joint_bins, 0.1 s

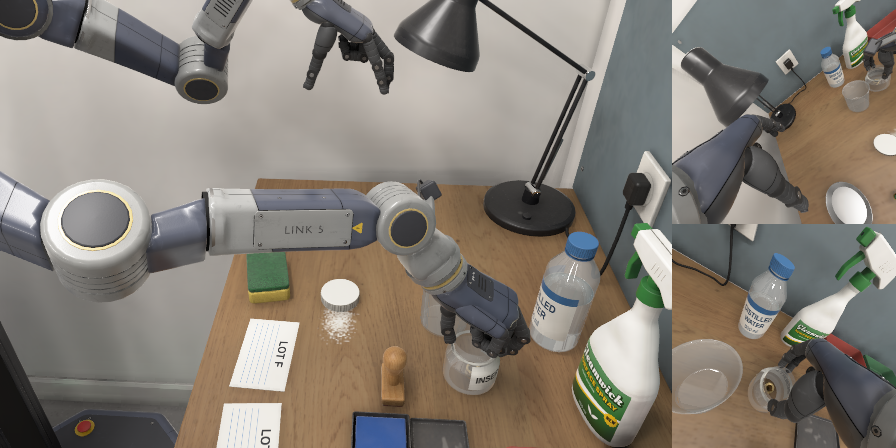R joints 3 74 -69 21 50 -47 34, 767 -122 74, 1 9 -100, 99 -15 0, 50, tips 15 13 125, 24 78 126, 6 78 126, -10 40 66, -21 39 59. L joints 24 63 -31 91 27 -107 19, 579 206 284, 0 0 -100, -100 0 0, 96, tips 15 12 123, 24 -105 124, 6 -106 125, -10 -40 67, -21 -39 59. Torso joints 685. Camera 613 -655 654, -5 80 -60, 100 6 0

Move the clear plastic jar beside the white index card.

131 131 128 136 127 122 130 84 129 137 123 127 124 126 128 124 126 128 128 128 128 128 128 128 124 129 132 128 130 130 245 128 125 129 128 131 129 128 128 128 128 127 127 128 128 128 128
